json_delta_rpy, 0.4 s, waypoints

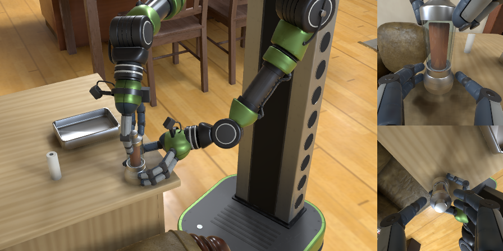R 563 0 116, 0 0 -100, -83 -55 0, 51, tips 0 -35 145, 12 34 146, -12 34 146. L 557 -1 21, 94 -24 -23, -27 -96 -7, 59, tips 0 38 146, 12 -38 147, -12 -38 147. Base. Camera 1147 661 751, -63 -53 -57, -64 77 -1

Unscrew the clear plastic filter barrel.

{"right": {"position": {"x": 0.0, "y": -0.2, "z": -0.2}, "thumb": {"thumb_x": 0.0, "thumb_y": -0.2, "thumb_z": 0.0}, "index": {"index_x": 0.0, "index_y": 0.0, "index_z": -0.1}, "middle": {"middle_x": 0.0, "middle_y": 0.0, "middle_z": -0.1}}, "left": {"position": {"x": 0.8, "y": -0.1, "z": -0.6}, "grip": 0.39, "thumb": {"thumb_x": 0.0, "thumb_y": -5.3, "thumb_z": -0.5}, "index": {"index_x": 0.0, "index_y": 8.9, "index_z": 0.0}, "middle": {"middle_x": 0.0, "middle_y": 0.4, "middle_z": -1.0}}}
